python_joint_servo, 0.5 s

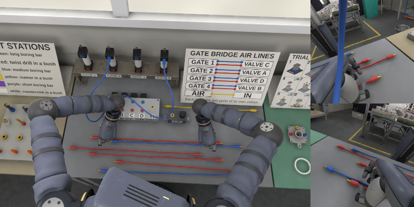R joints 83 38 -119 89 101 -96 -123, 403 -312 30, 1 -40 -92, -100 -2 -1, 10, tips 18 29 106, 18 65 108, 6 43 74, -10 40 66, -22 39 60. L joints 88 26 -126 88 -68 90 64, 400 234 38, 0 40 -92, 100 0 0, 11, tips 18 -29 106, 18 -65 107, 6 -43 74, -10 -40 66, -21 -40 59. Torso joints 741. Base. Camera 82 -48 1191, 40 2 -92, 5 -100 0
right.servo_j([1.441, 0.664, -2.076, 1.545, 1.754, -1.680, -2.149])
right.gripper.move(0.010)
right.move_thumb(0.018, 0.029, 0.106)
right.move_index(0.018, 0.065, 0.108)
right.move_middle(0.006, 0.043, 0.074)
right.move_ring(-0.010, 0.040, 0.066)
right.move_little(-0.022, 0.039, 0.060)
left.servo_j([1.527, 0.451, -2.192, 1.533, -1.190, 1.579, 1.109])
left.gripper.move(0.011)
left.move_thumb(0.018, -0.029, 0.106)
left.move_index(0.018, -0.065, 0.107)
left.move_middle(0.006, -0.043, 0.074)
left.move_ring(-0.010, -0.040, 0.066)
left.move_little(-0.021, -0.040, 0.059)
torso.move(0.741)
base.move(0.000, 0.000, 0.000)

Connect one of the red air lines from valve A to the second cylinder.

right.servo_j([1.408, 0.624, -2.114, 1.441, 1.718, -1.647, -2.247])
right.move_little(-0.021, 0.039, 0.059)
left.servo_j([1.509, 0.476, -2.209, 1.519, -1.216, 1.563, 1.077])
left.gripper.move(0.010)
left.move_thumb(0.018, -0.028, 0.106)
left.move_index(0.017, -0.065, 0.107)
left.move_middle(0.006, -0.043, 0.073)
